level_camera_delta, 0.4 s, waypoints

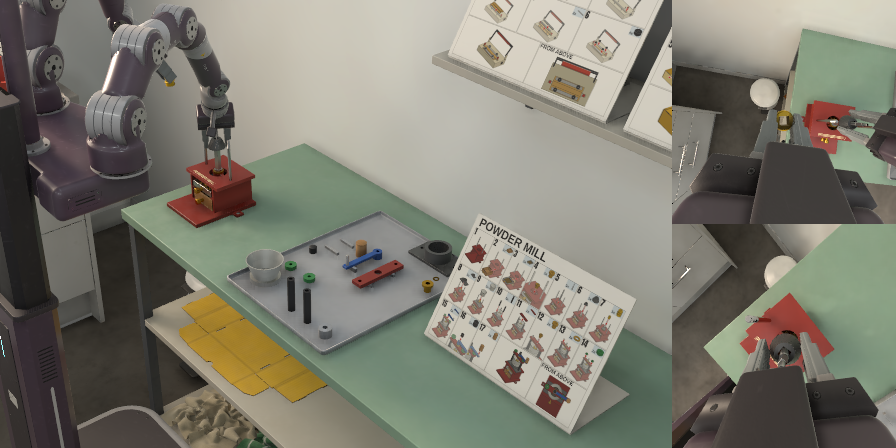R -314 1250 2463, -6 93 37, 98 0 17, 45. L -450 1118 2591, 42 84 34, 62 0 -78, 21. Base. Camera 2276, 0 52 85, 100 0 0

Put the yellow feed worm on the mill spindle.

R501506500499500500490 L500500500500500500479 B500500500
